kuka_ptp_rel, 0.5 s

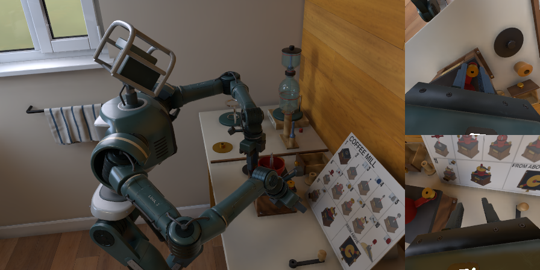R joints 70 41 -71 97 -116 59 18, 589 -114 114, 52 38 -77, 60 -80 1, 43. L joints 95 32 -94 105 -86 88 -137, 432 96 120, 0 0 -100, 50 87 0, 26. Torso joints 342. Base. Camera 485 -1078 933, -17 85 -50, 98 17 -6

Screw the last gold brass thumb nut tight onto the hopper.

R: PTP_REL {A1 0.10, A2 0.03, A3 0.05, A4 0.06, A5 0.08, A6 0.11, A7 0.01}
L: PTP_REL {A1 1.76, A2 -0.19, A3 -1.96, A4 -0.07, A5 1.27, A6 -1.28, A7 57.86}
L: GRIP(40.6)
SET_torso({t1 -1.0})
